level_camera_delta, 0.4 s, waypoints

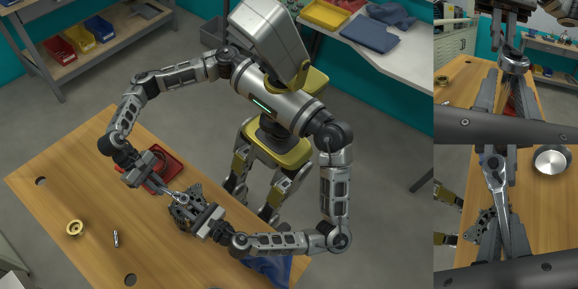R -173 853 434, 59 75 -30, -46 0 -89, 13. L -101 877 394, -79 0 61, 61 0 79, 23. Base. Camera 1176, 0 82 58, 100 0 0

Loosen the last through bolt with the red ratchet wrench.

R508497511500521501487 L500497499500500500500 B500500500
